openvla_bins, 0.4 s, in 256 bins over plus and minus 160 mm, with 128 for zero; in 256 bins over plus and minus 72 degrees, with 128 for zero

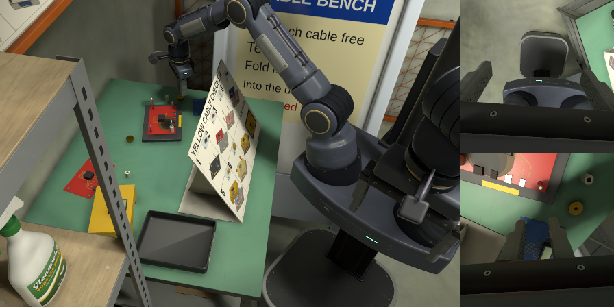R -171 -226 1386, -3 67 74, -42 -68 60, 28. L 234 104 561, -4 67 74, -75 -51 42, 110. Base. Camera 987, 4 -67 -74

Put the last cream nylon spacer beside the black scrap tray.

112 186 83 129 120 119 64 128 128 128 128 128 128 255 128 128 128
